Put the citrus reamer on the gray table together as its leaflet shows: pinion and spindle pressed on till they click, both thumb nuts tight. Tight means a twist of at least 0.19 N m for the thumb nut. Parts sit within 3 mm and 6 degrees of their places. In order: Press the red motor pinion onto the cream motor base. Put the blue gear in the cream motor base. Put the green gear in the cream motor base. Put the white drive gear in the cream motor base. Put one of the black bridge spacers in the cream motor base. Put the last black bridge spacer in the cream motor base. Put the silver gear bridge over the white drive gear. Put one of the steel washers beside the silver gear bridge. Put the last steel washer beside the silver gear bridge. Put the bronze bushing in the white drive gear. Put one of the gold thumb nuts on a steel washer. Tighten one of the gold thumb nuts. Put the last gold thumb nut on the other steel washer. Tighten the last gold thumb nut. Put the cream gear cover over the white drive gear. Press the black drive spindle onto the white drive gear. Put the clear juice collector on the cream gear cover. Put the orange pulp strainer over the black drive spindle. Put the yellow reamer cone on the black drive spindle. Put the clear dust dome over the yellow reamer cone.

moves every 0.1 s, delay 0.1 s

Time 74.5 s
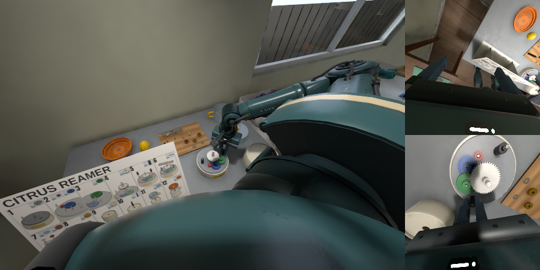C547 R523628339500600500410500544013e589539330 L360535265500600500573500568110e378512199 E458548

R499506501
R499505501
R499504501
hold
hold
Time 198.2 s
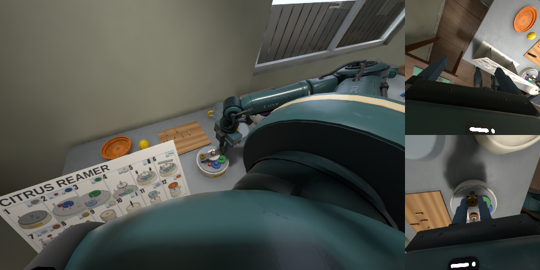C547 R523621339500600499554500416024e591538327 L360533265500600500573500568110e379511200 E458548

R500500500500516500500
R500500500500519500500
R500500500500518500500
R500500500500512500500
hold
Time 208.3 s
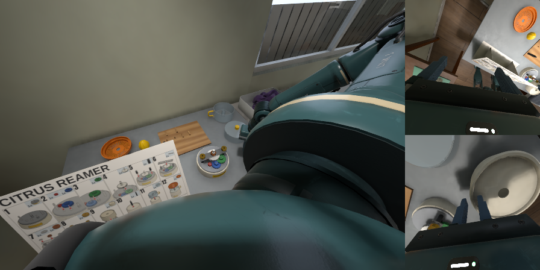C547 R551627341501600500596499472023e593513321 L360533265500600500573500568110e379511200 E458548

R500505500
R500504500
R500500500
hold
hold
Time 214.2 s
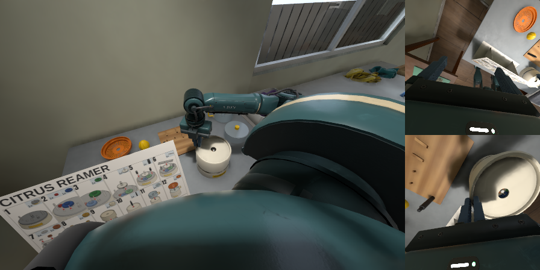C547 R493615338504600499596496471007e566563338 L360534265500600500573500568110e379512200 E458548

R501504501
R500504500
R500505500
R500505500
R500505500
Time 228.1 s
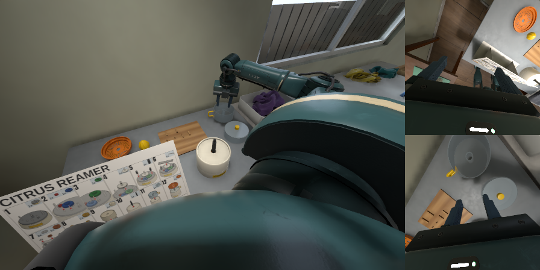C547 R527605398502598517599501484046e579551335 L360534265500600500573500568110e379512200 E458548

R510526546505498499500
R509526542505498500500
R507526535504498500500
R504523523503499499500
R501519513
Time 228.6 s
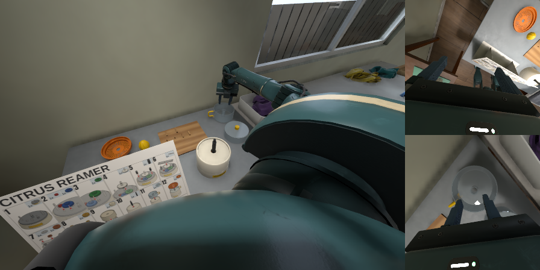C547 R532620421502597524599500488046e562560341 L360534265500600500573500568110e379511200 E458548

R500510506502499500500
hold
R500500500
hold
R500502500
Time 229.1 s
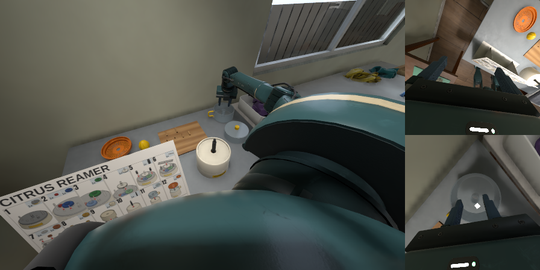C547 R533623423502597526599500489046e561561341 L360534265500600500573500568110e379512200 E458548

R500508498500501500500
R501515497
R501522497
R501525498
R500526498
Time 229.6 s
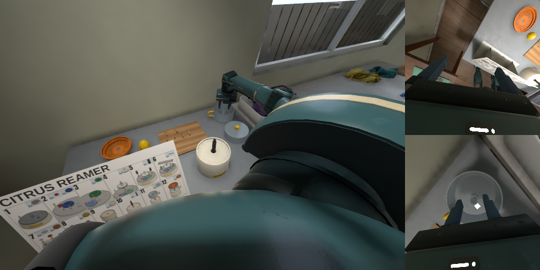C547 R533631422503597526599500489046e560564340 L360534265500600500573500568110e379512200 E458548

R500523499500501500500
R500515500
hold
hold
R500500500500500500460
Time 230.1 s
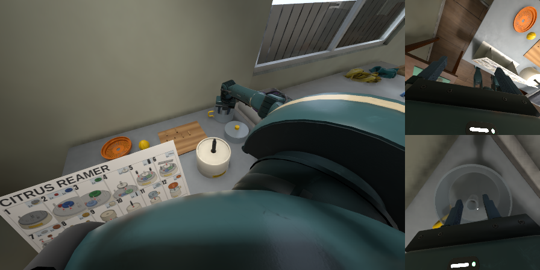C547 R533639422503597526599500488046e557567340 L360534265500600500573500568110e379512200 E458548

R500500500500500500460
R500500500500500500460
R500500500500500500464
hold
hold
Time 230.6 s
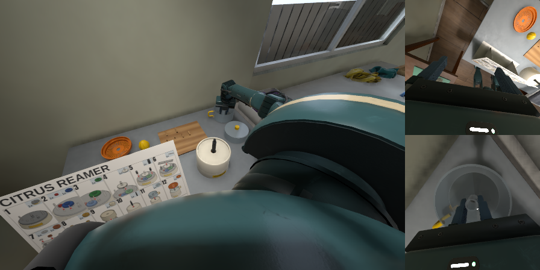C547 R533638422503597526599500488024e557567340 L360534265500600500573500568110e379512200 E458548

hold
hold
R500491500
R499481499500498500500
R498472494500490500500
R495469485500480500500
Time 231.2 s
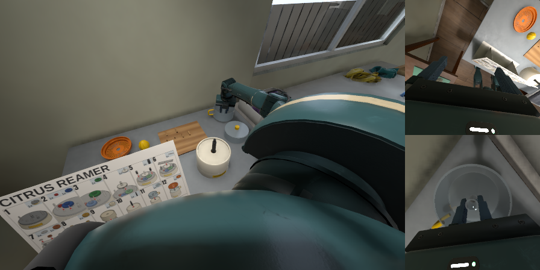C548 R533633422503597526600500491024e562564340 L360534265500600500573500568110e379511200 E458548

R494467476501468500500
R491467469501459500500
R490467466500454500500
R490470465500453500500
R490472464500453500500
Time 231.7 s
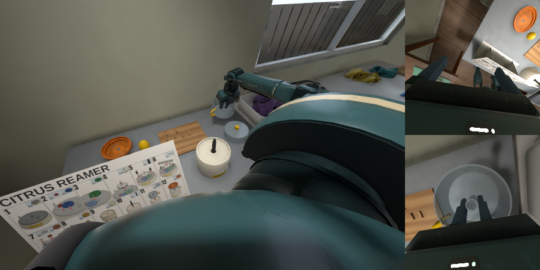C547 R528617407486597522583499555024e580552334 L360534265500600500573500568110e379512200 E458548

R490474464500453500500
R491475464500453500500
R491476464500453501500
R491477463500453501500
R492478463500453500500
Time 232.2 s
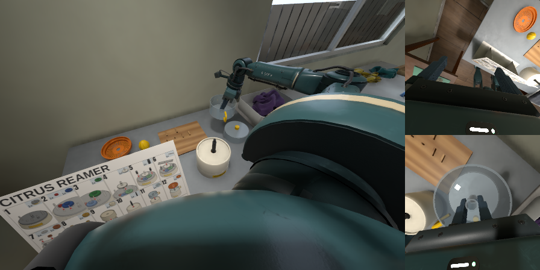C547 R523603388474597504512500599024e588543330 L360534265500600500573500568110e379512200 E458548

R493478463500453500500
R493480464500454500500
R494481464500453500500
R494482464500453500500
R495484464500453501500
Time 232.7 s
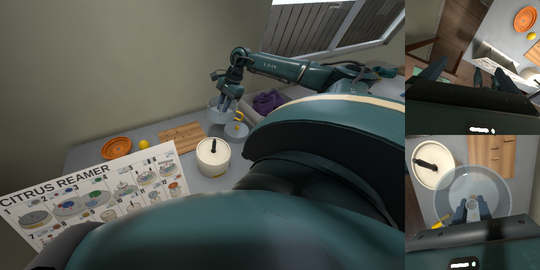C547 R520593368481597482432500574024e587542330 L360534265500600500573500568110e379511200 E458548

R495487465500454500500
R496490469500457500500
R496494473500462500500
R497500480500472500500
R498504487500483500500
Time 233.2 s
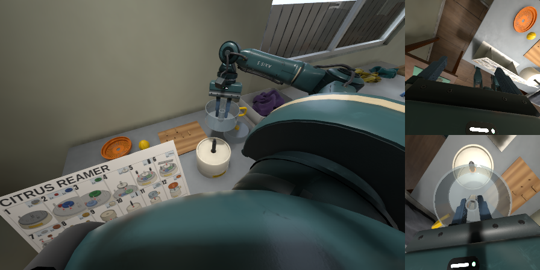C547 R517588352498597474400500505024e584545333 L360534265500600500573500568110e379511200 E458548

R499504494500491500500
R500502498
R500500500
hold
R499499499
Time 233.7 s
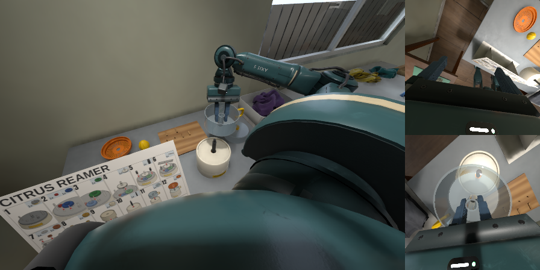C547 R517589350502597474400500494024e584546333 L360534265500600500573500568110e379512200 E458548

R496500491
R493500482
R491501475
R490502472499501500500e501498500
R490504473
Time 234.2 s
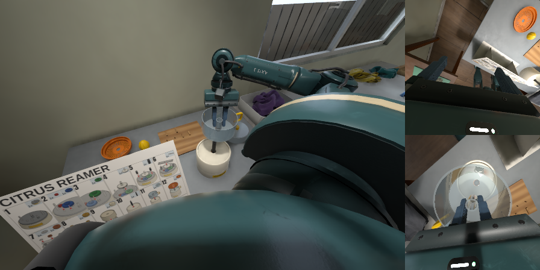C547 R513590340502597474400500494024e584546333 L360534265500600500573500568110e379512200 E458548

R491505478
R495510486
R498513495
R500510500
hold
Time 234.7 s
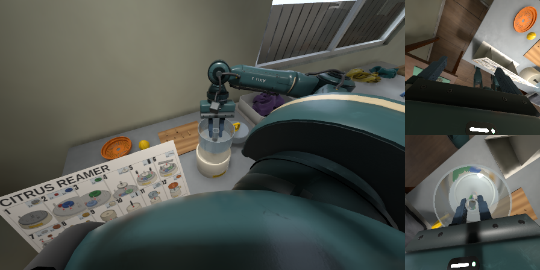C547 R510595333501596473400500495024e583547333 L360534265500600500573500568110e379512200 E458548

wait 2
R500500500
R500502499501500500500
R500505499
R500505500
R500505500
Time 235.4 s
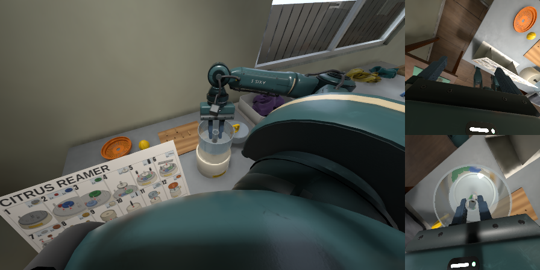C547 R511596333501597474400500495024e583548333 L360534265500600500573500568110e379512200 E458548

R500505500
R500505500
R500505500
R500505500
R500505500
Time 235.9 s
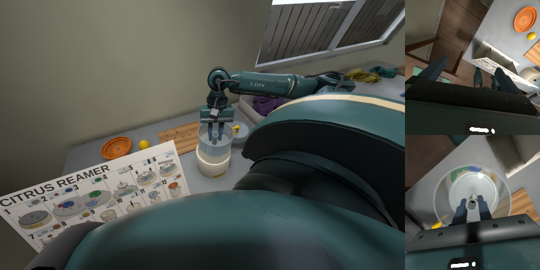C547 R511599333501597474400500495024e583548333 L360534265500600500573500568110e379512200 E458548

R499505500
R499505500
R500504500
R500504500
R500505500
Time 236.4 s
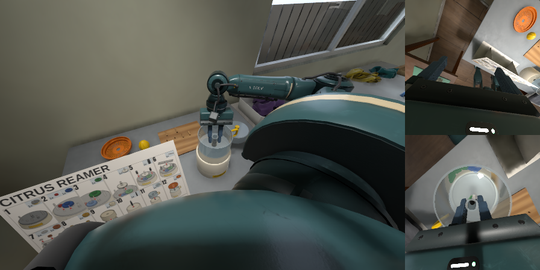C547 R510602333501597474400500495024e583549333 L360534265500600500573500568110e379512200 E458548

R500505500
R500505500
R500505500
R500505500
R500504500
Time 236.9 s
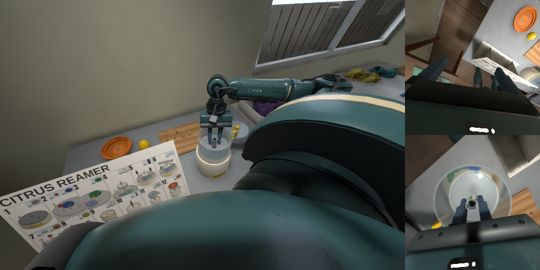C547 R510605333501597474400500495024e583550333 L360534265500600500573500568110e379512200 E458548

R500504500
R500505500
R500505500
R500505500
R500505500
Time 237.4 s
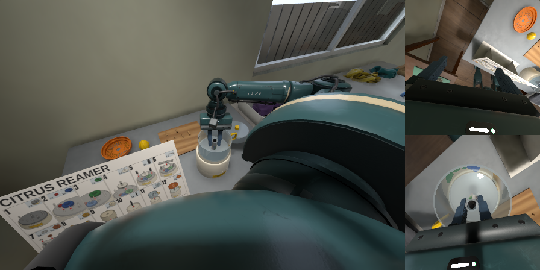C547 R510608333501597474400500495024e583550332 L360534265500600500573500568110e379512200 E458548

R500505500
R500504500
hold
hold
hold
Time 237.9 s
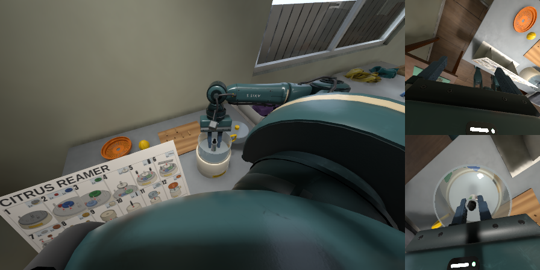C547 R511610333501597474400500494024e583551332 L360534265500600500573500568110e379512200 E458548

R500499501
R499500502
hold
R498501499
R499500498
R501500498
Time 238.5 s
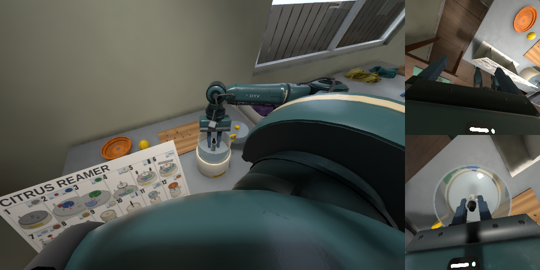C547 R510610333501597474400500494024e582552333 L360534265500600500573500568110e379512200 E458548

R502500499
R502500500
R501500501
R499501502
hold
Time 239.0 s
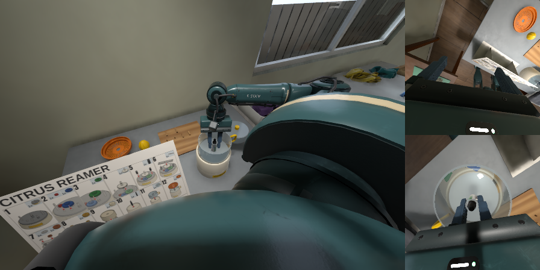C547 R511611333501597474400500495024e583551332 L360534265500600500573500568110e379512200 E458548

R498500500
hold
R500500500
R501501501
R502501500
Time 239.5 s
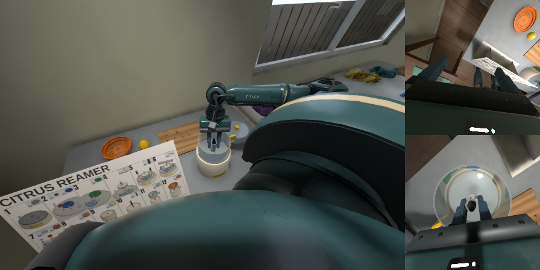C547 R510611334501597474400500494024e583552332 L360534265500600500573500568110e379512200 E458548

R502500499
R500500497
R498500498
R497501500
R499500502
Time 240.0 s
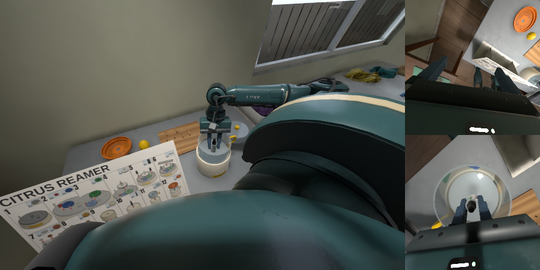C547 R510611333501597474400500494024e583552332 L360534265500600500573500568110e379512200 E458548

R500500502
R500500502
R500501500
R500501499
hold
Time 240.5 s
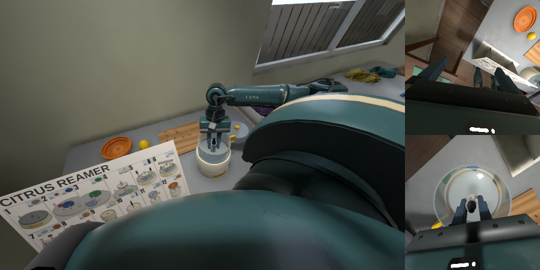C547 R510612333501597475400500495024e583552333 L360534265500600500573500568110e379512200 E458548

R501501499
hold
R501502500499500500500
hold
R500503500
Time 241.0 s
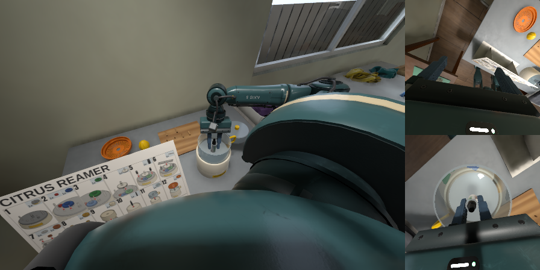C547 R510612333500597474400499495024e583551332 L360534265500600500573500568110e379512200 E458548

hold
hold
R500501500
R500500499
hold
R500500499500500499516
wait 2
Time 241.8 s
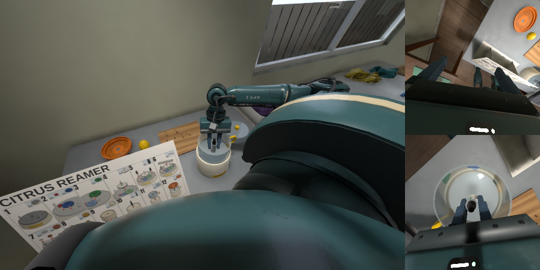C547 R510612333501597474400500495029e583552332 L360534265500600500573500568110e379512200 E458548

hold
hold
hold
R500491500
R500481500
R500470500
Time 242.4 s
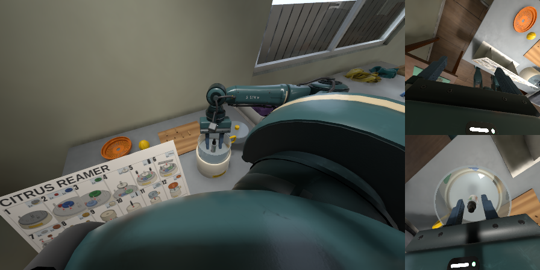C547 R510609333501597474400500495040e583551332 L360534265500600500573500568110e379512200 E458548

R500464500
R500465501
R499472502500500500482
R492482506501501500500
R483490511502502500500
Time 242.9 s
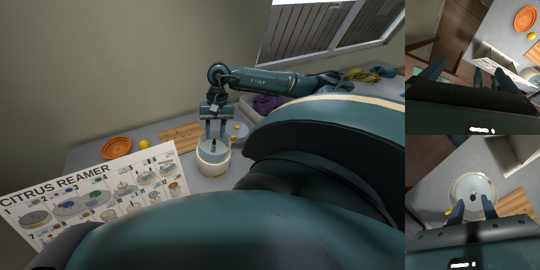C547 R510593334501597475400500495031e581549334 L360534265500600500573500568110e379512200 E458548

R471498518503504500500
R463504523504505500500
R459509526504506500500e459515516
R458512527505506500500e460509514
R457515527505506500500e460505512
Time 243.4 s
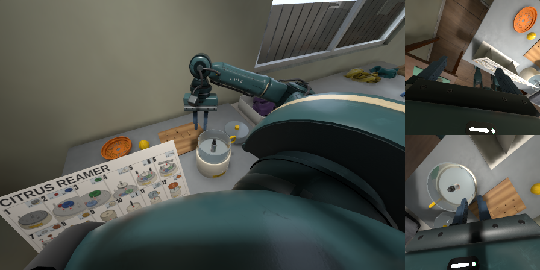C547 R492594345499598481400500503022e562558342 L360534265500600500573500568110e379511200 E458548

R457518527505506500500e460503510
R458519527506506500500
R459521527506506500500
R460523526505505500500
R460524526505505500500
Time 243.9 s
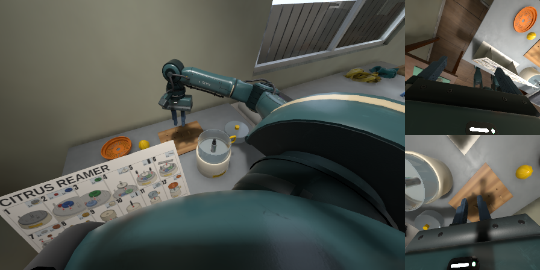C547 R472602358499599489401501513022e544560345 L360534265500600500573500568110e379511200 E458548

R461526525505505500500
R462528525505505500500
R466530522505505500500
R471529519504504500500
R482525513503503500500
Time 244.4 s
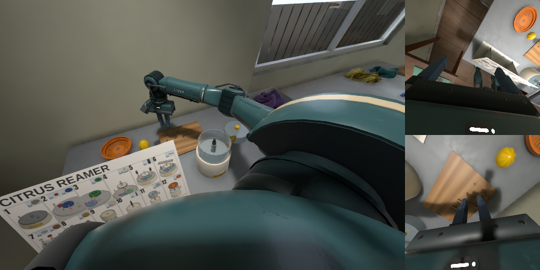C547 R450618371500600497403501523022e517563341 L360534265500600500573500568110e379511200 E458548

R490518508
R496511504
hold
hold
hold
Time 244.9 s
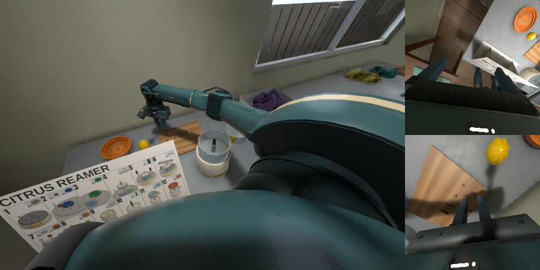C547 R446624374500600499403500525022e512564340 L360534265500600500573500568110e379511200 E458548

hold
Re502490504
Re502483507
R500500500e502481507
Re499481506
Re498481505
